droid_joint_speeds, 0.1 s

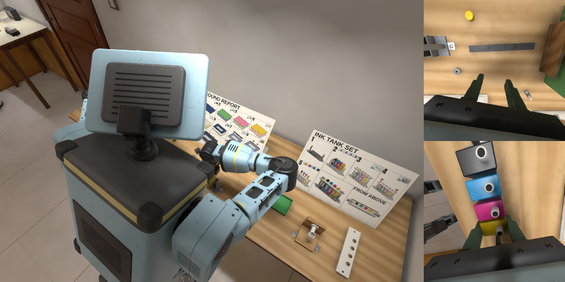R joints 102 17 -106 113 74 -77 8, 351 -25 73, -1 -1 -100, 100 1 -1, 47. L joints 93 60 -87 118 76 -82 45, 417 279 112, 0 -1 -100, 23 97 -1, 46. Torso joints 448. Base. Camera -100 -359 1037, 52 37 -77, 58 -82 -1

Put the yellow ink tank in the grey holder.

[0.00, 0.00, 0.00, -0.01, 0.00, 0.00, -0.01, 0.73, 0.00, 0.00, 0.00, -0.01, 0.00, 0.00, -0.01, 0.58, 0.000, 0.000, 0.000, 0.00]
